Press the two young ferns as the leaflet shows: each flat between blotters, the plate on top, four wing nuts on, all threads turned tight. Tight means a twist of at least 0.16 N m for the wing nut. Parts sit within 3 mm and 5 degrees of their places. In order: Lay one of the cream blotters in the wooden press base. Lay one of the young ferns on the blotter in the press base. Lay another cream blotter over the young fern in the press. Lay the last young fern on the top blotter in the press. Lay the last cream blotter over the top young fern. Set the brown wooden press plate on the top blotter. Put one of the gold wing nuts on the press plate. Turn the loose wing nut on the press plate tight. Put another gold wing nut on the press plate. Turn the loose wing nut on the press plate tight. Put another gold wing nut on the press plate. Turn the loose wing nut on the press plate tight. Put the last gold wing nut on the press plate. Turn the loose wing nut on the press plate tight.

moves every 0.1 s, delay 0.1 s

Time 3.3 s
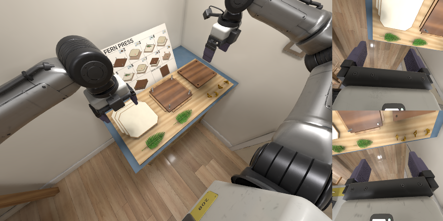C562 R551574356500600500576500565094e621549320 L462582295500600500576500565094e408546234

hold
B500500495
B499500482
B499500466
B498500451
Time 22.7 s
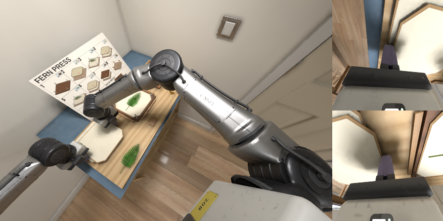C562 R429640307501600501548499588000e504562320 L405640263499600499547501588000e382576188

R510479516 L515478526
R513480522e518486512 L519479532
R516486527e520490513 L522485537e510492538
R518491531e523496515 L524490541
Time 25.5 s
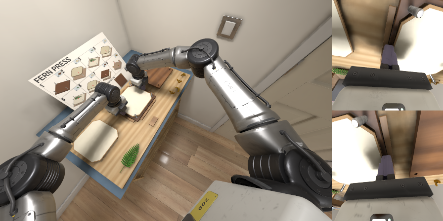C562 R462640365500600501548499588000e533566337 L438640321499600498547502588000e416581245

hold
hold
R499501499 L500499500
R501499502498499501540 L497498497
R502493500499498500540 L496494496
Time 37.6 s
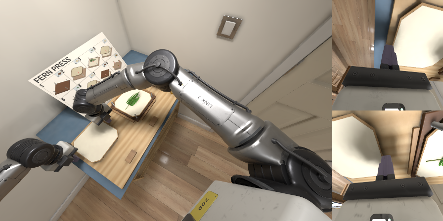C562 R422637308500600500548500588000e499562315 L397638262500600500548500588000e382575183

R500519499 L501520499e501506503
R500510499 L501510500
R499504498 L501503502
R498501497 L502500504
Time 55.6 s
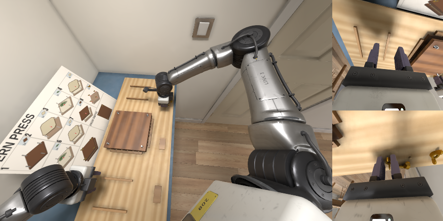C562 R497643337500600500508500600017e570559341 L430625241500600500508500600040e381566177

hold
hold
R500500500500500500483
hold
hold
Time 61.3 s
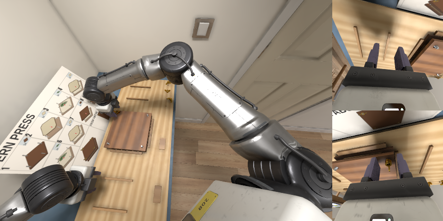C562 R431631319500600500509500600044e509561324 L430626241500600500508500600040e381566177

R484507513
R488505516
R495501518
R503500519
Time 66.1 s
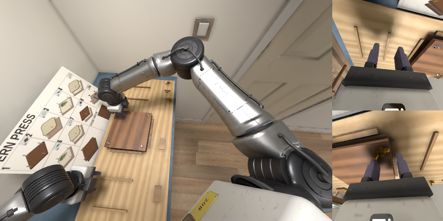C562 R442634320500600500509500600044e518560330 L430626241500600500508500600040e381567177

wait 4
R499499500
hold
hold
R485500500
R471500501
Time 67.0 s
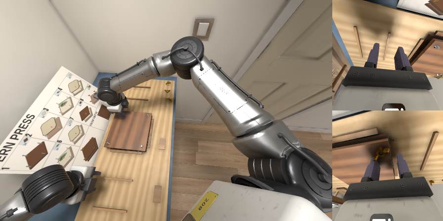C562 R441634320500600500508500600044e516561329 L431626241500600500508500600040e381567177

R464500504
R465500507
R478500512
R491501517
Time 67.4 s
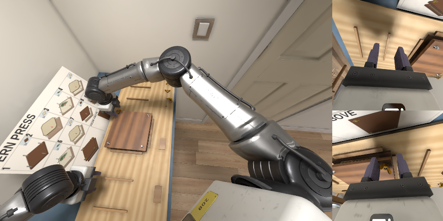C562 R428634323500600499508501600044e506566321 L430626241500600500508500600040e381567177

R501501520
R507500519
R519500513e517493513
R530500506e526488519
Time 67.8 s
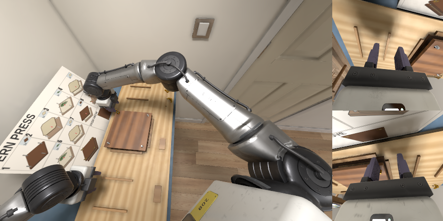C562 R430634330500600500509500600044e509566324 L430626241500600500508500600040e381567177

R536500499
R536501493
R524500486
R509500482
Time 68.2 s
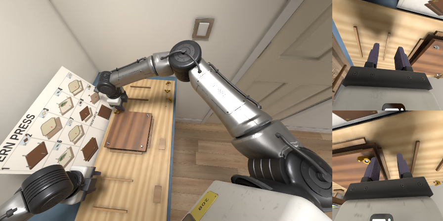C562 R442634329500600500509500600044e520561331 L431626241500600500508500600040e381567177

R499500480
R493501482
R482501487e481500489
R472500493500497500484
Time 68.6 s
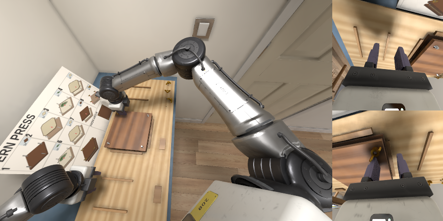C562 R440634321500600500509500600044e516561329 L431626241500600500508500600040e381567177

R477497496500484500500
R489494496500469500464
R499495496500461500500
R502497497500463500500e502500501
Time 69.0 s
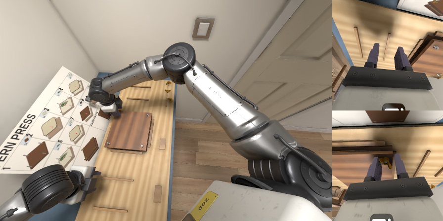C562 R434633320500600500478500598026e512563326 L430626241500600500508500600040e381567177

R501498499500479500500
R499499499500498500500
R499499499500516500500
R500500499500528500500
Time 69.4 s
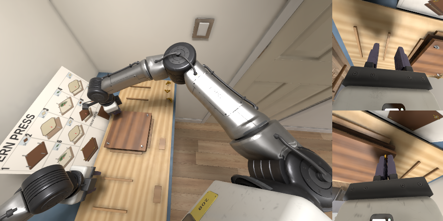C562 R434632319500600500458500591006e512562326 L430626241500600500508500600040e381566177

R500500500500534500497e500495499
R500500500500536500500
R500500500500535500497
R500500500500531500507e500496499
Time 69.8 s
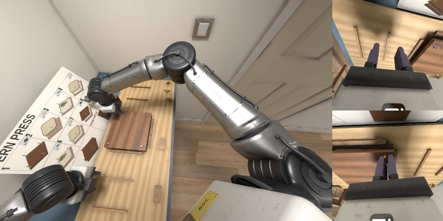C562 R434632319500600500506500600005e512561326 L430626241500600500508500600040e381567177

R500500500500520500500
hold
hold
hold
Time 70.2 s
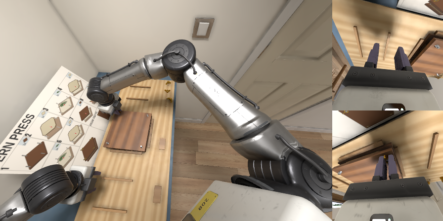C562 R434632319500600500527500596009e511560325 L431625241500600500508500600040e381566177

R500500500500500500511
hold
R500500500
hold
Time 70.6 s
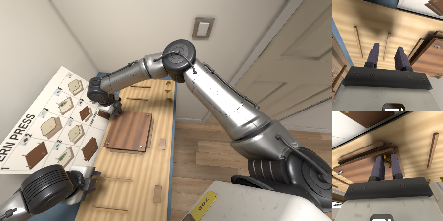C562 R434632319500600500527500596020e512560326 L430625241500600500508500600040e381566177

R500497500
R501491501
R506486504500500500497
R517485512500498500500
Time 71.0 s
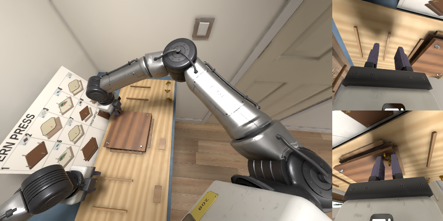C562 R436628320500600500527500596020e513558326 L430625241500600500508500600040e381566177

R530488521500497500500
R541494529500496500500e540491520
R548501534499495500500e545493520
R550505535499495500500
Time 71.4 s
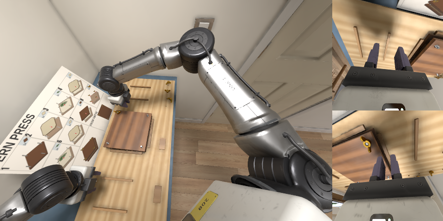C562 R451626331500600500521500598017e529554334 L430625241500600500508500600040e381566177

R551507535500495500500
R551509535500495500500
R550511535500495499500e546505510
R550511536500495499500e544504507
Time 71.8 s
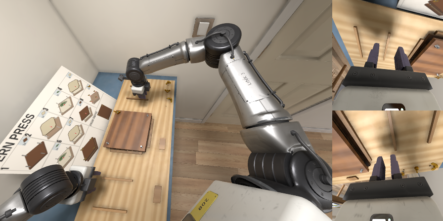C562 R473629346500600500514500599017e550556340 L430625241500600500508500600040e381566177

R550510535500495500500e543505505
R551511535500496500500e545505502
R546510532500496500500
R534506524500497500500
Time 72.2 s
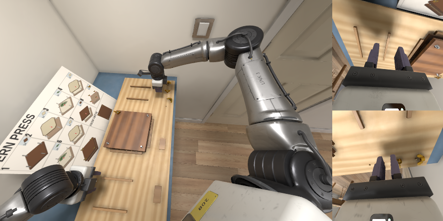C562 R496634362500600500506500600017e568559341 L431625241500600500508500600040e381566177

R520504515500498500500
R508502507
hold
hold
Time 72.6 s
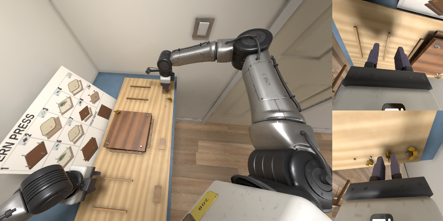C562 R499635365499600500505500600017e573560341 L430625241500600500508500600040e381566177

R500506499
R501513500500501499500
R501516500500502499500
R500515499
